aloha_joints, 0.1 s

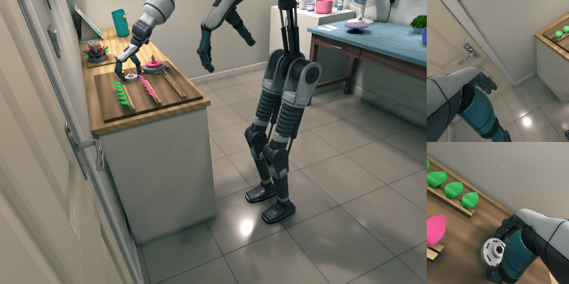R joints 75 77 -100 98 43 -28 54, 608 -528 838, 0 0 -100, 100 -3 0, 62, tips 21 14 153, 34 97 155, 9 96 154. L joints 94 89 -79 139 78 -80 51, 418 351 1148, -30 0 -96, -96 0 30, 119, tips 22 14 152, 30 -130 154, 6 -130 154. Torso joints 555. Base. Camera 780 1089 1398, -30 -77 -56, -91 41 -7
[1.634, 1.545, -1.380, 2.422, 1.361, -1.401, 0.893, 1.00, 0.022, 0.014, 0.152, 0.030, -0.130, 0.154, 0.006, -0.130, 0.154, 1.317, 1.344, -1.742, 1.715, 0.742, -0.490, 0.948, 0.52, 0.021, 0.014, 0.153, 0.034, 0.097, 0.155, 0.009, 0.096, 0.154, 0.555, 0.000, 0.000, 0.000]

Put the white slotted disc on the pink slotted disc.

[1.634, 1.543, -1.379, 2.421, 1.361, -1.402, 0.893, 1.00, 0.022, 0.014, 0.152, 0.030, -0.130, 0.154, 0.006, -0.130, 0.154, 1.313, 1.343, -1.742, 1.712, 0.733, -0.487, 0.955, 0.40, 0.022, 0.032, 0.151, 0.033, 0.089, 0.154, 0.009, 0.088, 0.152, 0.554, 0.000, 0.000, 0.000]
